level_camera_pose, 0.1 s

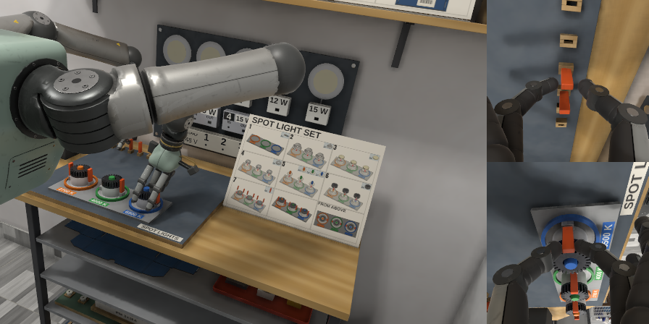R -170 541 935, -20 98 9, -36 1 -93, 12, tips 0 -15 144, 23 78 145, 0 15 147, -23 77 145. L -343 553 1304, 2 100 5, 34 -5 94, 22, tips 0 21 145, 23 -101 131, 0 -18 146, -23 -101 131. Base. Camera 626, 5 41 91, 99 -13 0
R458635484480598509464501407012t500500500i500500500m500500500r500500500 L414638576502600505534495594022t500500500i500500500m500500500r500500500 B500500500

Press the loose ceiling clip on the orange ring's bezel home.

R458634484480598509464501407021t500495500i500508496m500504499r500508496 L414639576502600505534495594022t500500501i500498498r500498498
